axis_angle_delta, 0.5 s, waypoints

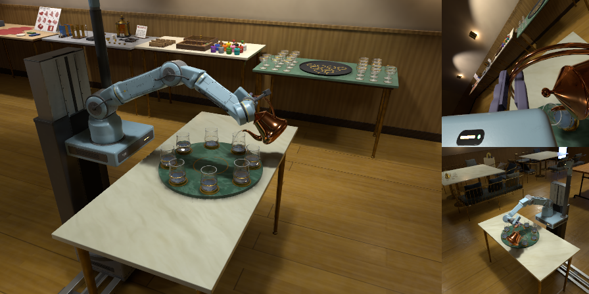R 708 220 297, -12 99 -2, 78 8 -63, 11. Base. Camera 1141 -1176 827, -34 81 -47, 92 39 0

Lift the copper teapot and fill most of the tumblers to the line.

position: -0.4 0.0 0.3; rotation: 0.14 -0.99 0.00 1.0; gripper: 0.0
base: 0.0 0.0 0.0
